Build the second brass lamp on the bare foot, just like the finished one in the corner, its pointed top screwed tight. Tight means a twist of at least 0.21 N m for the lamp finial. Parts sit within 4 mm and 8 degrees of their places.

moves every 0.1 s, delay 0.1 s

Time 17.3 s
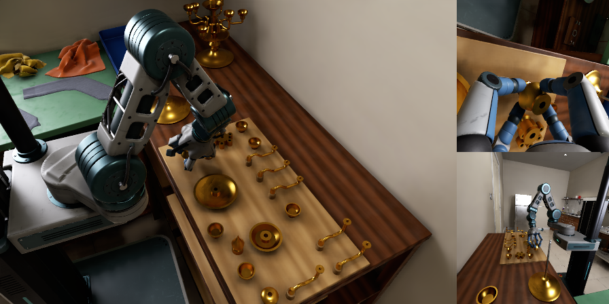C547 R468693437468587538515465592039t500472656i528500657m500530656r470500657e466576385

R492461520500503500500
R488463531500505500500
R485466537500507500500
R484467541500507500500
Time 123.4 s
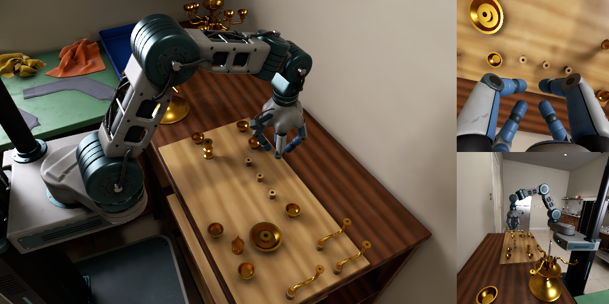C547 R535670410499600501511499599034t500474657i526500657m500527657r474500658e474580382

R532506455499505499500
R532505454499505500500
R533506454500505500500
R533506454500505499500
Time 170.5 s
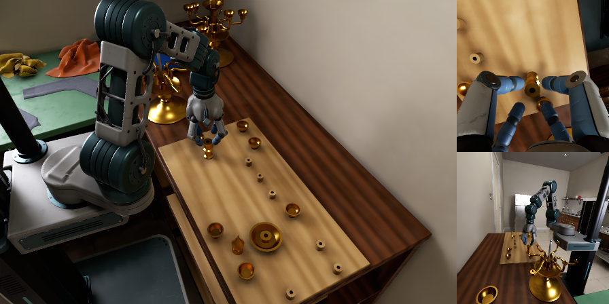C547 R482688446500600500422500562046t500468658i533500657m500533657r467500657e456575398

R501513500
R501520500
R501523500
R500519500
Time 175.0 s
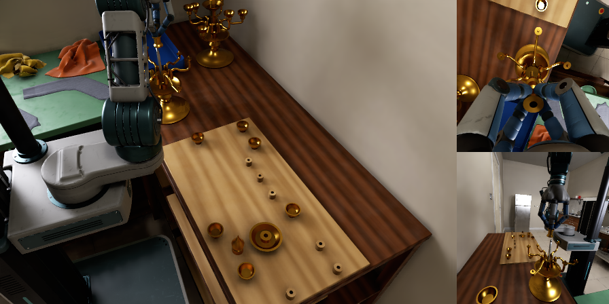C547 R441631509500600499400500502013t500485655i516500657m500517656r484500657e443579438

R498504502e500503502
hold
hold
hold
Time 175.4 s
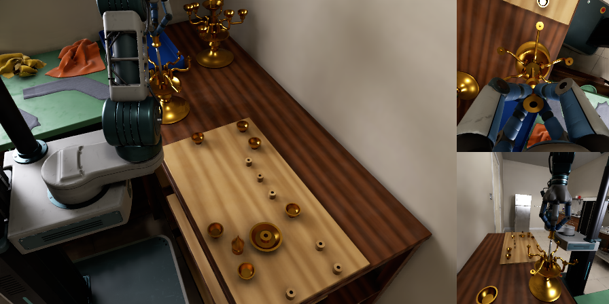C547 R440633509500600500400500502013t500485655i516500657m500517656r484500657e443580438

hold
R501500500
R501502500500500501500
R501504500
R500505500500500502500
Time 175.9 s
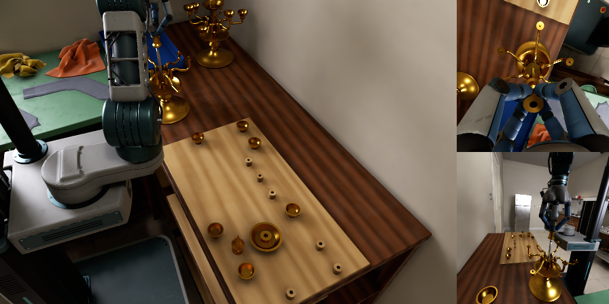C547 R441633509499600500400499502013t500485655i516500657m500517656r484500657e442581439

R500505499
R500505499
R500505500
R500505500
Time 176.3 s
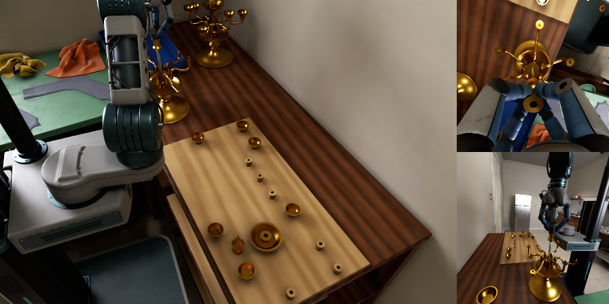C547 R441636509498600499400498502013t500485655i516500657m500517656r484500657e442584439

R501504500t500526483i457500463
R500504500
R499505500
R500505499
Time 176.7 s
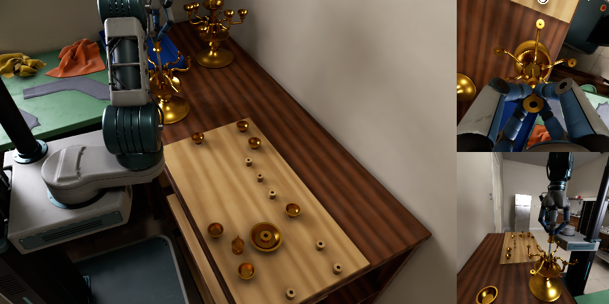C547 R441638509498600500400498502013t500485655i516500657m500517656r484500657e442586439

R500504499
R500504500
R500503500
hold
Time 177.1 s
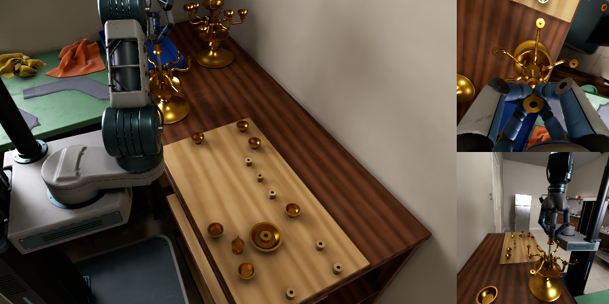C547 R441640509498600499400498502013t500485655i516500657m500517656r484500657e441587439

hold
hold
R500505500
R500510499
R500514499
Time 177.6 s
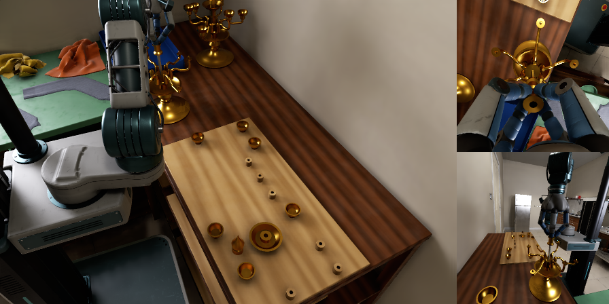C547 R441642509498600499400498502013t500485655i516500657m500517656r484500657e441589439

R500517500
R500520500
R500522500
R500522499
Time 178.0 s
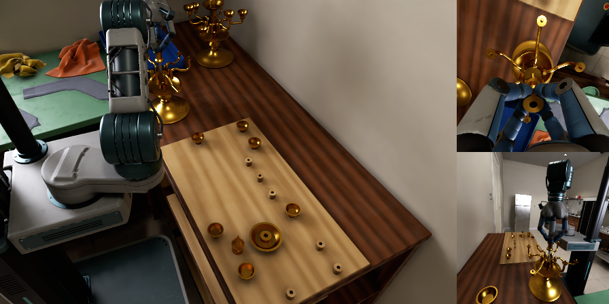C547 R441649509498600499400498502013t500485655i516500657m500517656r484500657e440597440

R500521499
R500518500
R500514500
R500509500
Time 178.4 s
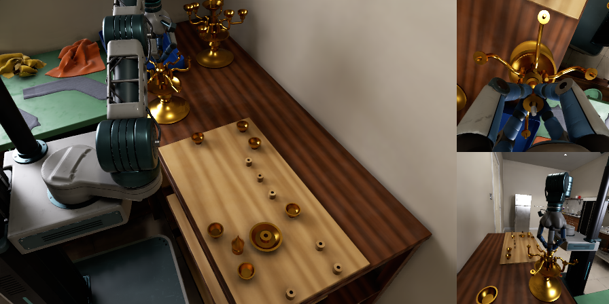C547 R441658509498600499400498502013t500485655i516500657m500517656r484500657e440605440

R500505500
R500502500
hold
hold
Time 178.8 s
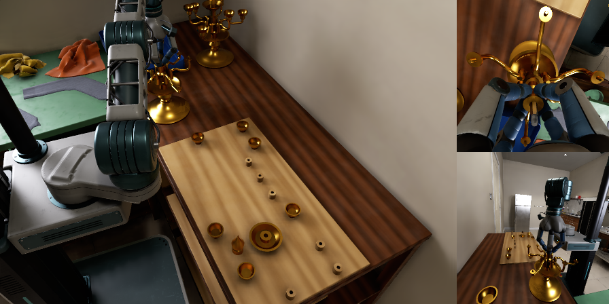C547 R441660509498600500400498502013t500485655i516500657m500517656r484500657e439607440

R500500499t500519488i465501474m500468478r535501475
Rt500507496i487500493m500488494r513500493
Rt500499500i501500500m500501500r499500500
Rt500497500i503500500m500503500r497500500
Rt500496500i505500500m500505500r495500500
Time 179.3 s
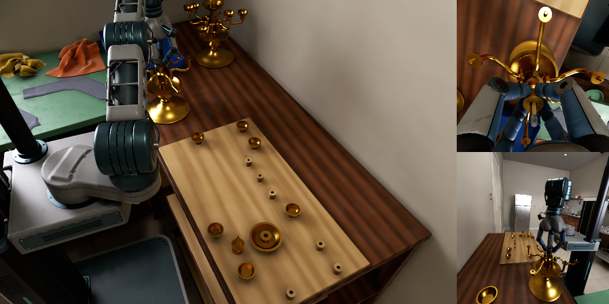C547 R441660509498600500400498502018t500482656i518500657m500520657r481500657e439607440

R500500500t500485501i516500500m500515500r485500500
hold
Ri510500500m500509501r490500500
Rr497500500
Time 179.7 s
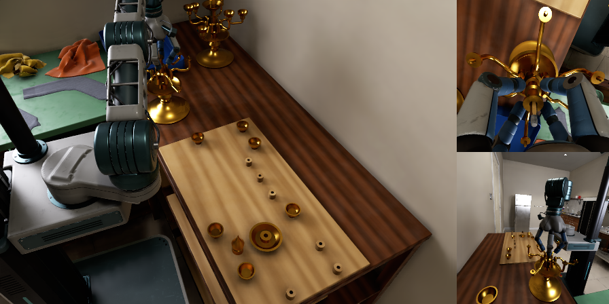C547 R441660509498600500400498502045t500468657i532500657m500533657r468500657e439607440

hold
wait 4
Re503503497
Re505507497
Re505511499
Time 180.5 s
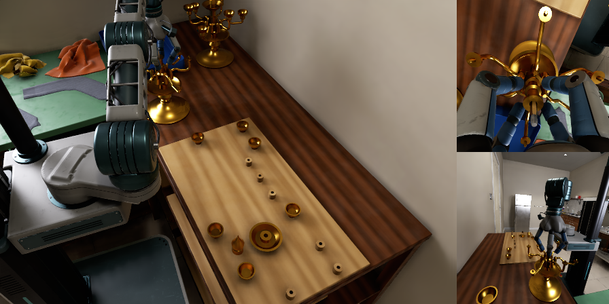C547 R441660509498600499400498502046t500468657i532500657m500533658r468500657e440607439

R501499500e505516502
R500495500e503511503
R500490499
R501480499500501500500
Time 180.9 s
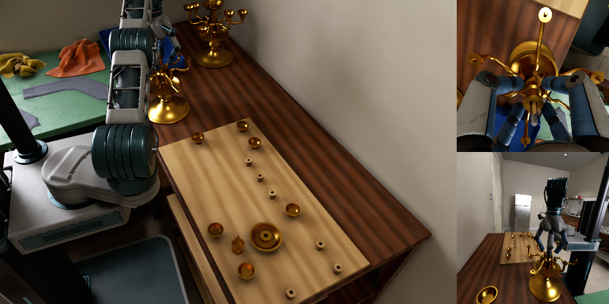C547 R441659509498600499400498502046t500468657i532500657m500533658r468500657e442610439

R502474496500503500500
R510472485500507500500
R517476471499512500500
R524487459500515500500e504490462
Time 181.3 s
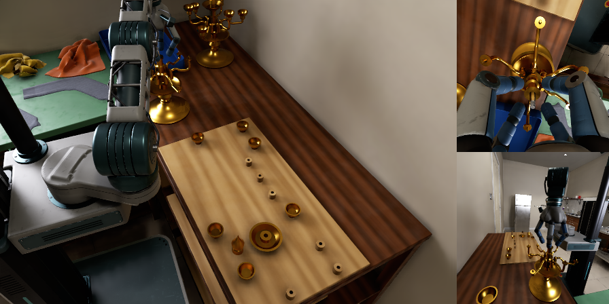C547 R444649505499600500400499509046t500468657i532500657m500533658r468500657e444603434

R526500455500515500500e501494457
R527509453499515500500e497497455
R525512456499515500500
R519510467499511500500
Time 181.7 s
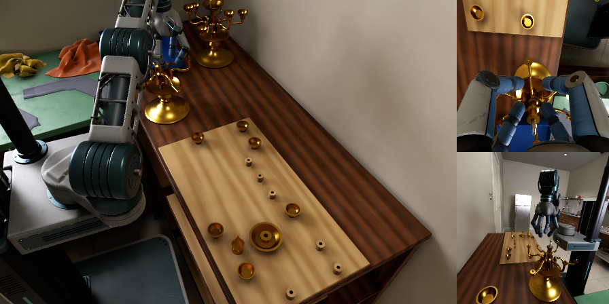C547 R454649486499600500405499531046t500468657i532500657m500533658r468500657e442601415

R512507479499507500500
R509506486499505500500
R509506486500505500500
R510505486500505499500
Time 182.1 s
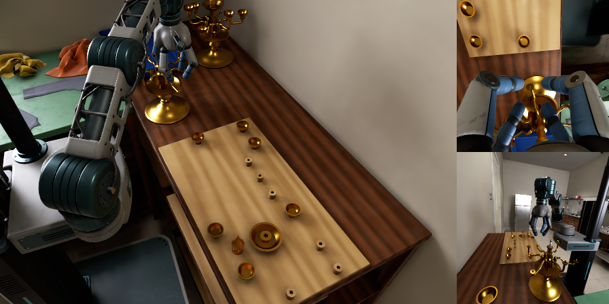C547 R460652477499600499409499541046t500468657i532500657m500533658r468500657e440601409

R511505487499504499500
R512508479499507500500e509477477
R518512466500512501500e503479467
R523514456501515501500e495479465
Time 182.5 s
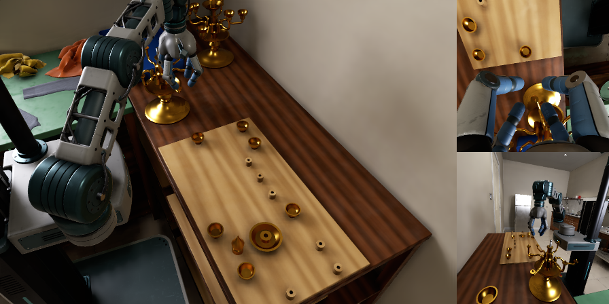C547 R466656467499600499415500552046t500468657i532500657m500533658r468500657e441595400

R525515454500515500500e496475467
R527516454500515500500e501476470
R529516454500516500500e504480473
R527516454499516500500e506483476
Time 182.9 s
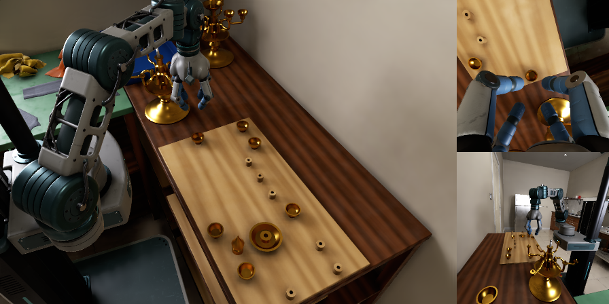C547 R476662450499600500427499568046t500468657i532500657m500533658r468500657e441585387

R526517455499515500500e507486478
R527517455499515499500e507487479
R527516454500516499500
R526515455500515500500
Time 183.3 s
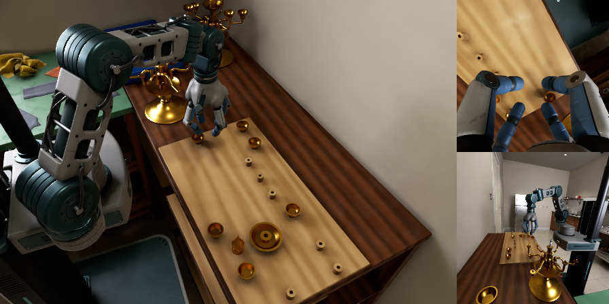C547 R487670430499600500444500583046t500468657i532500657m500533658r468500657e444580378

R526516455499515500500
R526516455499515499500
R527516455500516499500
R526516454500516500500
